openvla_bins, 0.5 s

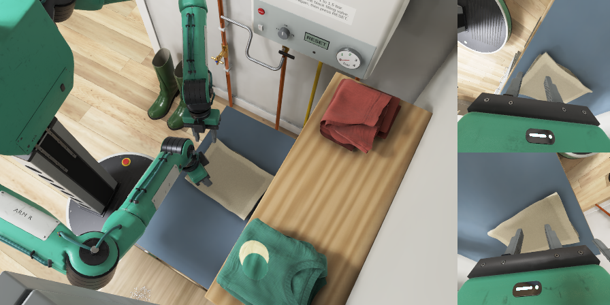R -78 76 1247, 29 39 87, -49 -72 49, 47. L -76 -48 1302, 9 61 79, 98 8 -17, 47. Base. Camera 2142, -6 -40 -91

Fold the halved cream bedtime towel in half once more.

105 114 145 120 101 67 115 144 127 138 139 166 182 115 128 128 128
